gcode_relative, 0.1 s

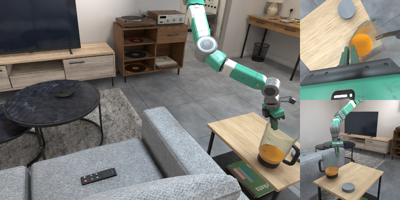R -171 582 715, -30 18 -94, 34 94 8, 7. Base. Camera 776 1142 1363, -37 -78 -50, -91 40 4

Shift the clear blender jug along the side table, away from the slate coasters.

G91 G1 X0.0 Y0.0 Z0.0 A0.0 B0.0 C0.0 S0.0
